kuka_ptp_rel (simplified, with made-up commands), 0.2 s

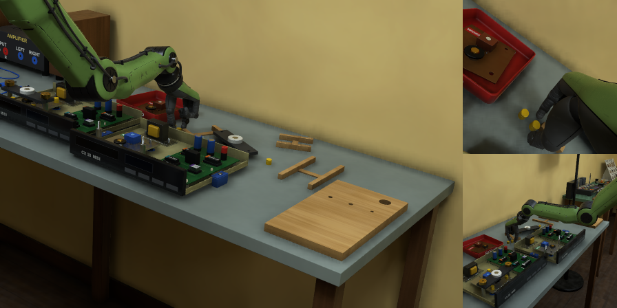R joints 33 13 59 -58 18, 659 -312 9, -1 0 -100, 93 -38 -1, 12, tips 15 27 125, 15 66 126, 6 43 74, -10 40 66. Torso joints 749. Base. Camera -1126 -934 682, 90 24 -37, 29 -95 8

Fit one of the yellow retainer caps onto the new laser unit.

PTP_REL {A1 -0.05, A2 -0.03, A3 -0.78, A4 0.81, A5 -0.18}
GRIP(12.2)
